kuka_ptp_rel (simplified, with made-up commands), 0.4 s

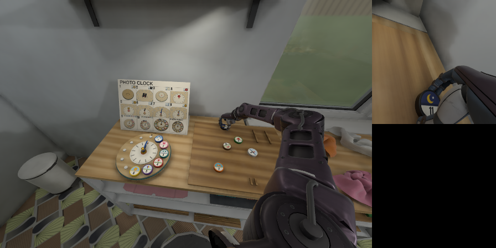R joints 82 74 -111 60 124 -30 -32, 496 -532 21, 0 0 -100, 100 2 0, 43, tips 13 8 105, 20 63 106, 5 66 105, -8 33 55, -18 33 50. Torso joints 607. Base. Camera 123 -45 554, 64 -37 -67, -50 -87 0

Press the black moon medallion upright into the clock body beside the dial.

PTP_REL {A1 12.56, A2 3.42, A3 -4.00, A4 5.18, A5 -9.27, A6 -6.62, A7 8.25}
GRIP(24.1)
SET_thumb({thumb_x 1.8, thumb_y 19.2, thumb_z -3.7})
SET_index({index_x -0.8, index_y -8.4, index_z -2.4})
SET_middle({middle_x 0.0, middle_y -9.3, middle_z -2.0})
SET_ring({ring_x 0.0, ring_y 0.0, ring_z -3.4})
SET_little({little_x 0.7, little_y 0.5, little_z -2.9})
